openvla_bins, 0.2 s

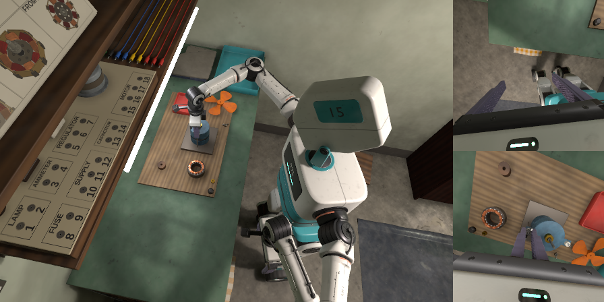R -144 -85 1363, -6 54 84, -1 -84 54, 15. L 128 353 1000, -6 54 84, -9 -84 53, 128. Base. Camera 2103, 6 -54 -84

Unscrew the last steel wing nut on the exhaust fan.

128 128 128 128 128 128 79 128 128 128 128 128 128 255 128 128 128
